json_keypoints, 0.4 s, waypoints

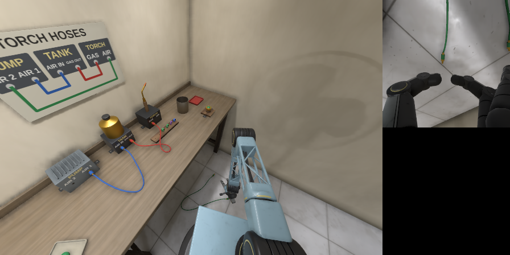R 500 -13 136, 15 -11 -98, 88 47 8, 19, tips 0 -22 158, 30 125 157, 0 20 160, -30 125 157. Base. Head 15 45. Camera 19 225 1415, 68 19 -71, 27 -96 0
{"arm": {"points": [481.6, -0.1, 253.5, 483.0, -22.3, 134.0, 517.0, -4.2, 137.2], "thumb": [0.0, -22.1, 157.8], "index": [30.3, 124.8, 156.9], "middle": [0.0, 19.8, 160.0], "ring": [-30.3, 124.5, 157.2]}, "base": [0.0, 0.0, 0.000], "head": [0.268, 0.784]}

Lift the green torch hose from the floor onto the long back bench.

{"arm": {"points": [469.0, 4.5, 175.9, 469.1, -17.3, 56.3, 503.6, -0.6, 59.5], "thumb": [0.0, -22.5, 157.4], "index": [30.3, 125.2, 157.1], "middle": [0.0, 19.7, 160.0], "ring": [-30.3, 124.8, 157.0]}, "base": [0.0, 0.0, -0.001]}
